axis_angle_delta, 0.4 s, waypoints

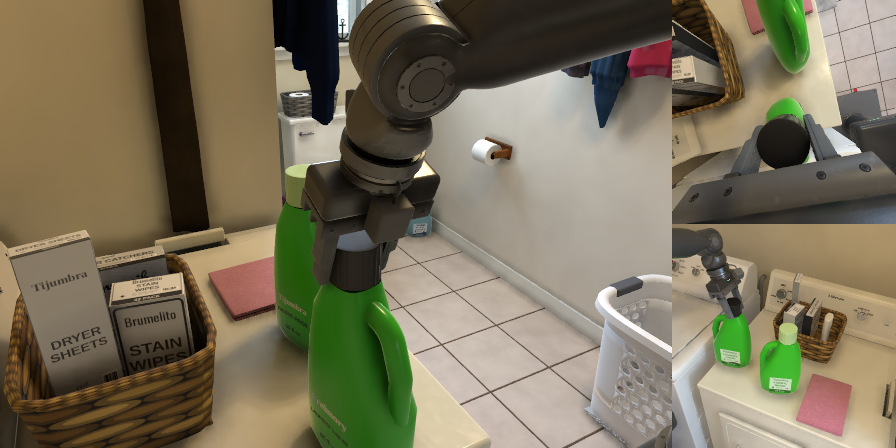R 263 462 1151, 34 1 -94, 0 -100 -1, 55. Camera -123 669 1410, 81 -40 -44, -44 -90 0

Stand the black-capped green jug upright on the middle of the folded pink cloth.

position: -0.1 0.0 5.9; rotation: 0.93 0.18 0.32 0.1; gripper: 4.2
